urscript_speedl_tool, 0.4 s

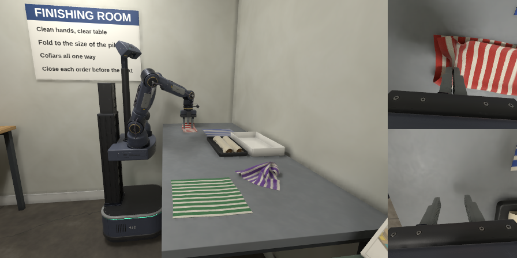R -36 314 1441, 0 100 0, 99 0 15, 45. L -47 358 1826, -1 100 1, 15 1 -99, 2. Base. Camera 401, 0 22 97, 100 -1 0

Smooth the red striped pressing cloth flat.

speedl(in_tool([0.000, 0.000, 0.000, 0.00, 0.00, 0.00]), a=5) # right
rq_move(151) # right
speedl(in_tool([0.000, -0.025, 0.053, 0.00, 0.00, 0.00]), a=5) # left
rq_move(243) # left
set_base([0.000, 0.000, 0.000])
